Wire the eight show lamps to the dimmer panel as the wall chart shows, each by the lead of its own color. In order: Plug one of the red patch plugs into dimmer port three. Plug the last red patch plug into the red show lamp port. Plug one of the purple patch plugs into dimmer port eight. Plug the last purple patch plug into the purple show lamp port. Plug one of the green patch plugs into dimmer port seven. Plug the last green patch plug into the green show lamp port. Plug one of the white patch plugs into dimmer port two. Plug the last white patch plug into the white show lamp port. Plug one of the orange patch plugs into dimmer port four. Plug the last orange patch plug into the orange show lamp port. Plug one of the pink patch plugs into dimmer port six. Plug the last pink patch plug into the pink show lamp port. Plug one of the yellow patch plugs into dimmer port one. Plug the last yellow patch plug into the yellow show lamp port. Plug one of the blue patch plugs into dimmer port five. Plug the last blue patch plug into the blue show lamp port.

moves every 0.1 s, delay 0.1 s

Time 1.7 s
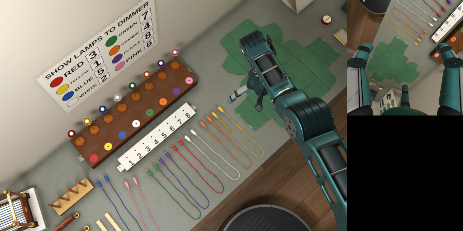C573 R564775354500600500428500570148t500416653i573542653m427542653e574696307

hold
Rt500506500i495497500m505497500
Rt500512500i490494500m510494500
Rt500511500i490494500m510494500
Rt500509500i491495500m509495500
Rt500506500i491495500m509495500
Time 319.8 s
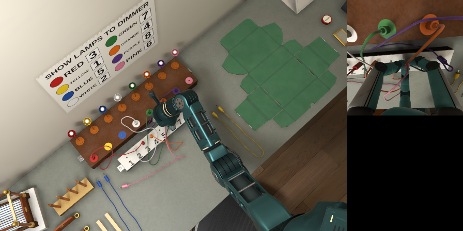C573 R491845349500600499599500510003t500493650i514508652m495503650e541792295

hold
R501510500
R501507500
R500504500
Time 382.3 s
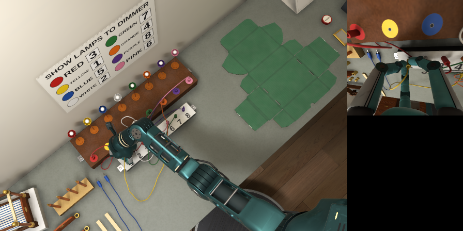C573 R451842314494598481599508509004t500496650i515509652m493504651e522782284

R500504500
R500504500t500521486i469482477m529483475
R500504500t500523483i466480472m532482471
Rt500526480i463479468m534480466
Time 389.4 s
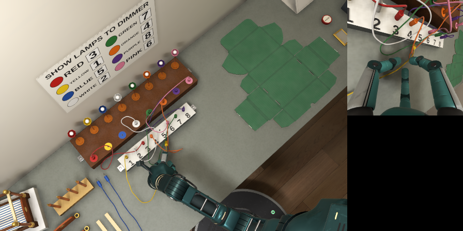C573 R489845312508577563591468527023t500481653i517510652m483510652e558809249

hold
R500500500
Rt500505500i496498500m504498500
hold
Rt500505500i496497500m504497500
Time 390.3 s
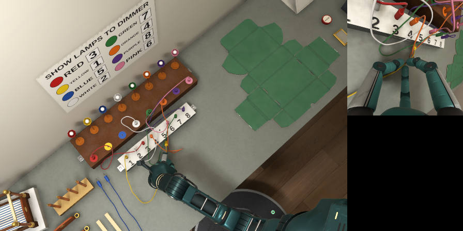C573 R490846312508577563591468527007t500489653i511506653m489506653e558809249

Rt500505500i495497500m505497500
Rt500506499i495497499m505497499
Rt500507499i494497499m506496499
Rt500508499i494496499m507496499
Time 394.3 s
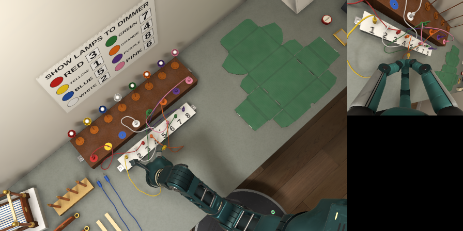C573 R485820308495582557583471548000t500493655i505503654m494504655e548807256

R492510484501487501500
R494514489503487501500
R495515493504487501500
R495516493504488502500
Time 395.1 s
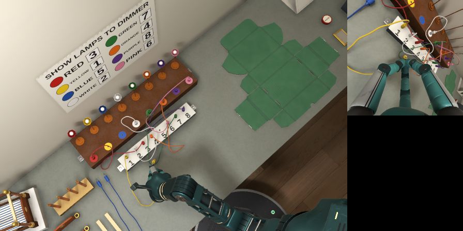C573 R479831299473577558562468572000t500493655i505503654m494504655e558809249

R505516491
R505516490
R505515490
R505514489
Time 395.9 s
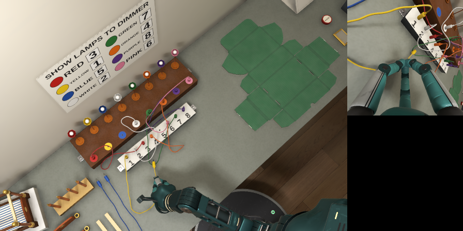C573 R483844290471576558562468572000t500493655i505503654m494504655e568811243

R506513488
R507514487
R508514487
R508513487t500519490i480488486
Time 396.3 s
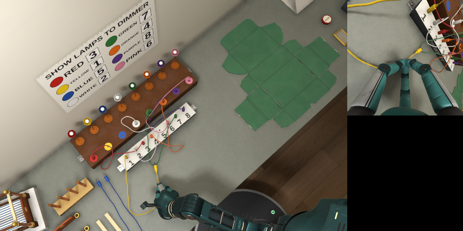C573 R486849285471576558562468572000t500493655i505503654m494504655e573811241

R505508492t500511493i487493490m513492490
Rt500497497i502501496m499501496
Rt500487498i512507498m489506498
Rt500485499i514508500m487507499
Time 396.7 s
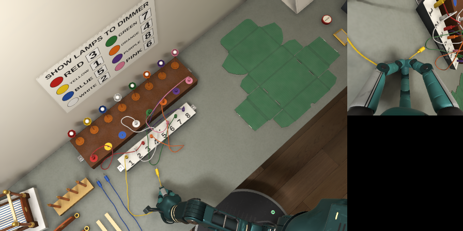C573 R488852283471576558561468572000t500492653i506503652m492504653e577810240

Rt500486500i512507501m488507500
Rt500495500i506503501m494503500
Rm499501500
Rt500502500
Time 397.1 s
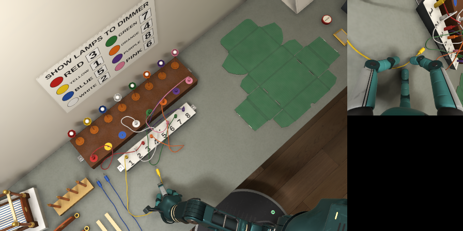C573 R488852283471576558561468572028t500477652i519511653m481511652e577810240

hold
hold
hold
hold
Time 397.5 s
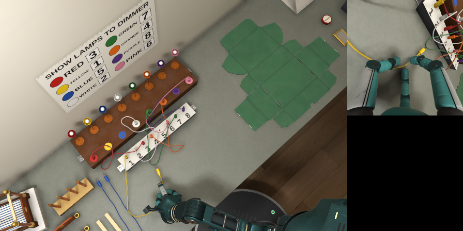C573 R488852283471576558561468572026t500479652i519511653m481511652e577810240

hold
R500499500t500503500i497498500m502499500
R499494501t500502499i497498498m502499499
R498488502t500506498i491495496m508496497
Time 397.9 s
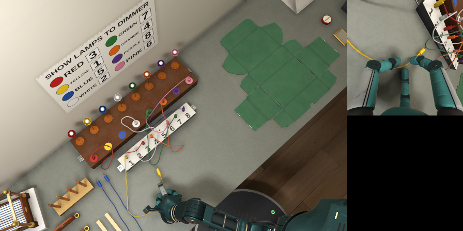C573 R488852283471576558561468572024t500480652i518510653m482510652e577810240

R497485503t500501500i499499500m501500500
R497485503t500504499i495497498m505497498
R497485503t500498501i503502502m498501502
R497486503
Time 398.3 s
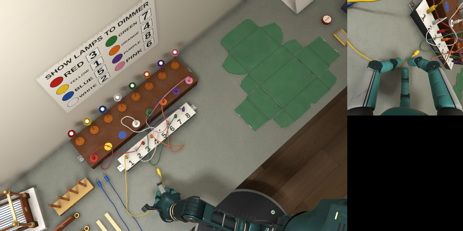C573 R487846284471576558561469572014t500484651i513507651m486508651e575811240

R498491502
R499496501
hold
hold
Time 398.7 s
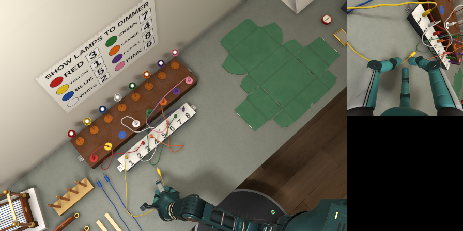C573 R486843285471576558561469572020t500482652i516509652m484509652e573811241

hold
hold
hold
hold
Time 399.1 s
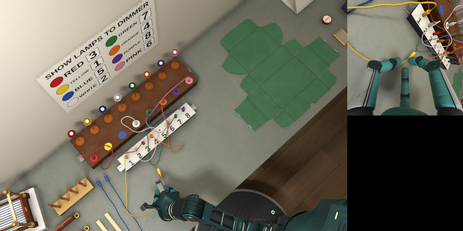C573 R486843285471576558562468572020t500482652i516509652m484509652e573811241

hold
hold
hold
hold
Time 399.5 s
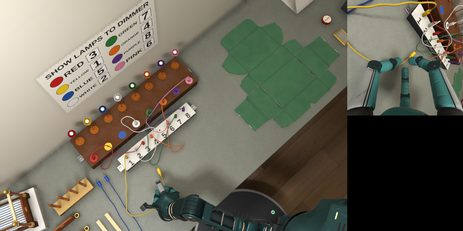C573 R486843285471576558561468572020t500482652i516509652m484509652e573811241

hold
hold
hold
hold
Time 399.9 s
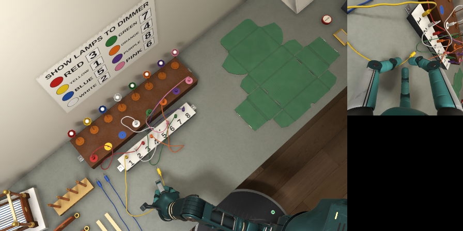C573 R486843285471576558561468572020t500482652i516509652m484509652e573811241

hold
hold
hold
hold
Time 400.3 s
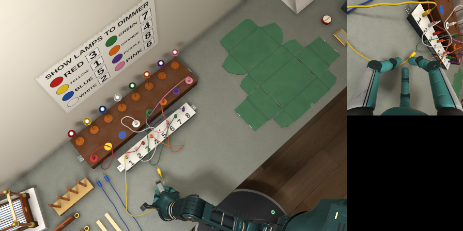C573 R486843285471576558561468572020t500482652i516509652m484509652e573811241

hold
hold
R500504510503500501500
R499508520506501502500
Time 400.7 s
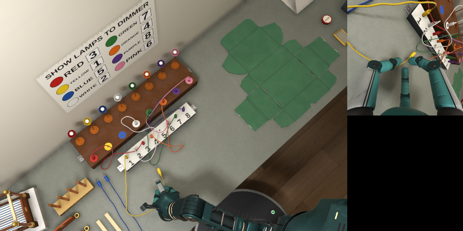C573 R486843285471576558561468572020t500482652i516509652m484509652e573811241

R499510525507501503500
R498510525507501504500
R499510525508501504500
R499510524507501503500
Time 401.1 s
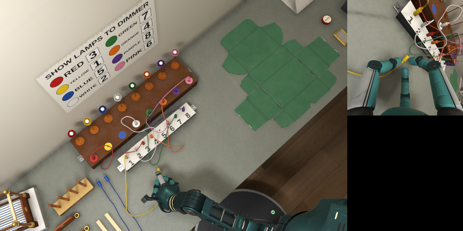C573 R485847295469569566564464568020t500482652i516509652m484509652e573811241

R498510517505500502500
R497511510502500501500
R498510504
R499508502
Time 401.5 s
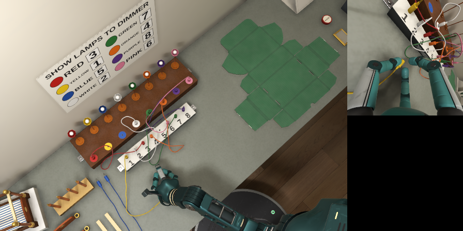C573 R484851302468564569565462566020t500482652i516509652m484509652e573811241

R500506500
R500504500
hold
hold
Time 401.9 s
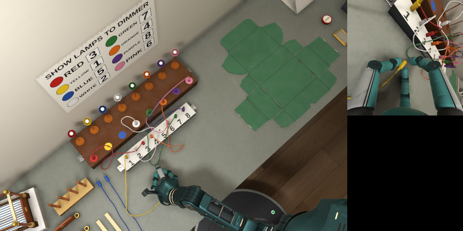C573 R484853302467564570565462566019t500482652i516509652m484509652e572811241

Rt500499501
Rt500501501i498499500m502499500
Rt500504501i496498500m504498500
hold
Rt500505500i496498500m504497500
Rt500499500i496498500m501500500
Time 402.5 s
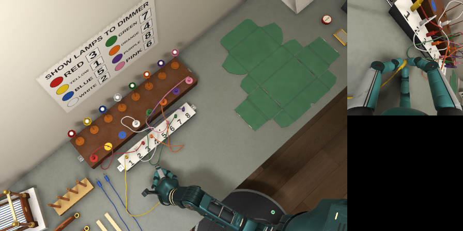C573 R484853302467564569565462566013t500486653i513507652m487508653e572811241

Rt500502499i499499499m503498498
R500501500t500505497i495497497m507496496
Rt500507497i494496496m509495495
R500501500
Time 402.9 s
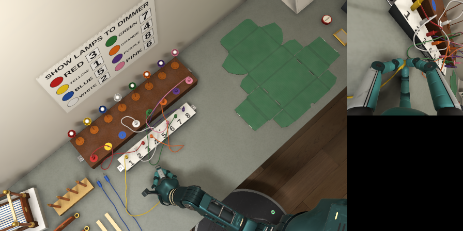C573 R484853302468564569565462566008t500487652i509505651m488507652e572811241

Rt500504498i499500499m505497497
Rt500502499i503502501m503498498
R500498500
R500494500t500503499
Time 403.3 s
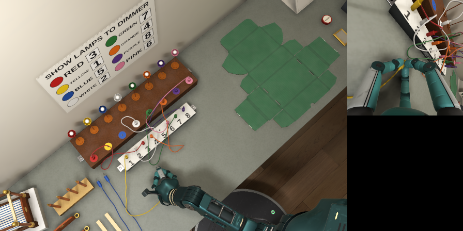C573 R484853302468564569565462566007t500487652i507504649m488507652e572811241

R500489500
R498484501
R488478506500496500500
R475474511500491500500
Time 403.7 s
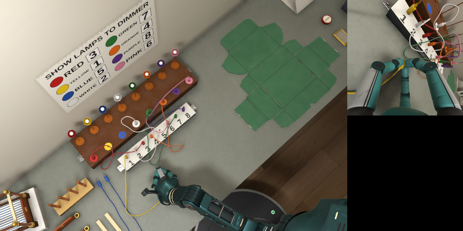C573 R484848302467564569565462566008t500487652i508505650m488507652e572811241

R464479515500485500500
R460489516500483500500
R465500514500485500500
R474507510500489500500
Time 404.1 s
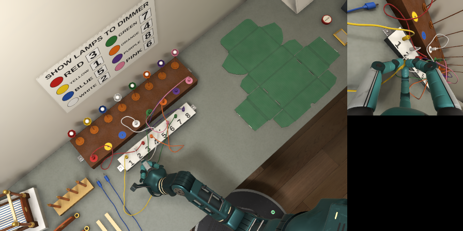C573 R469841308454564561550462578008t500487652i508505650m488507652e560810249

R487511505
R496511502
R500510500
R501508500
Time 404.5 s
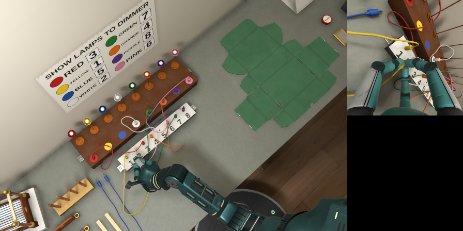C573 R464846310450564558545462581008t500487652i508505650m488507652e555808253

R500506499
R500505500
Ri499500500m505497498
Rt500504498i498499500m506497498
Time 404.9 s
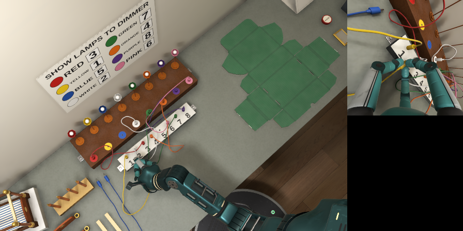C573 R464847309450564558545462581008t500487652i508505650m488507651e555808253

R500504500t500505497i498499499m507496497
Ri497498499
Rt500506498m507496497
Rt500503499i499499500m505497498
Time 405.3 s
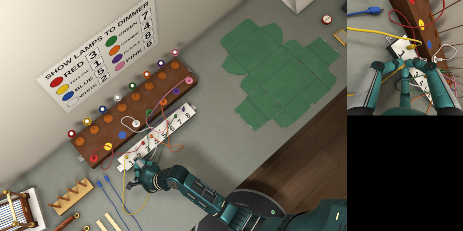C573 R464847309450564558545462581007t500487652i508505650m488507652e555809253

R501505499t500499500i504502501m500500499
R502507498t500496500i507504502m497502501
R502508498t500496500i507504502
R502508498t500496500i506504502m497502501
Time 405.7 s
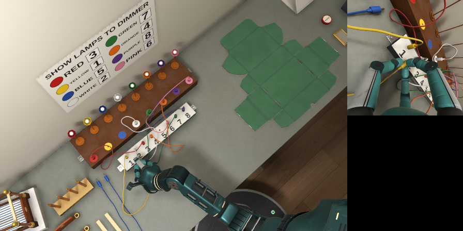C573 R465848309450564558545462581014t500484652i513507651m487508652e556809252

R501506499t500498500i503502501
Rm499500500
R500504500t500501500i499499500
Ri498499500
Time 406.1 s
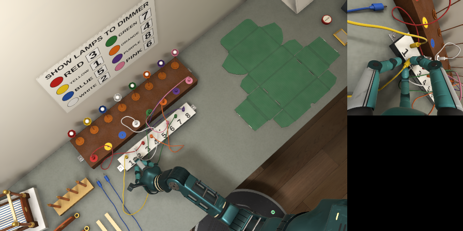C573 R465849308450564558545462581022t500482652i518511653m485509652e556809252

Rt500504500i499499500m504498500
Rt500504500
Rt500504500m504498500
Rt500504501m505497500
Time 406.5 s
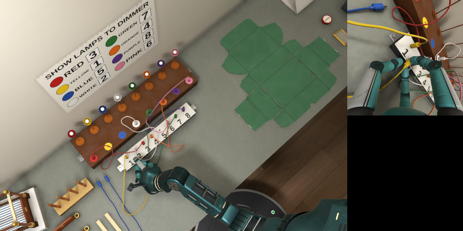C573 R465849308449564558545462581017t500486652i519511653m487507653e556809252

Rt500504501
Rt500505500m505497500
Rt500506500m503498500
Rt500502499i497498499m502499499
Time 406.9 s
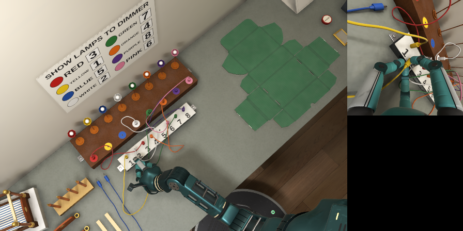C573 R465849308449564558545462581011t500490653i519511653m491505653e556809252

Rt500505497i492495497m506496496
Rt500505496i490494496m508496495
Ri489494495
Rt500505497i488493494m507496495
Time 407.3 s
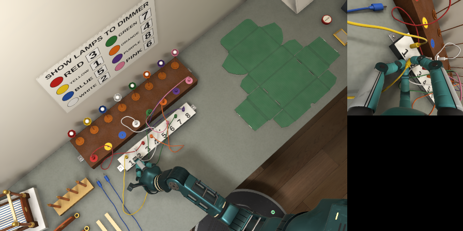C573 R465849309449564558545462581008t500493652i519511653m494504652e556809252

Rt500506497i487492494m508495495
Rt500507496m509495494
Rt500508496i486492494m511494494
R501501499t500509496i485491493m512493493
R501497499t500509495i483490492m512493492
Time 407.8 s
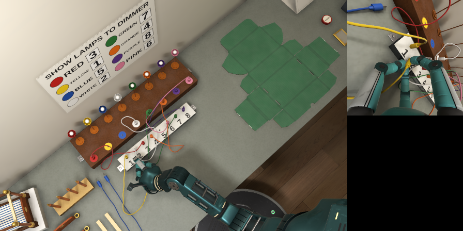C573 R465849309449564558545462581007t500494651i519511653m494503651e556809252

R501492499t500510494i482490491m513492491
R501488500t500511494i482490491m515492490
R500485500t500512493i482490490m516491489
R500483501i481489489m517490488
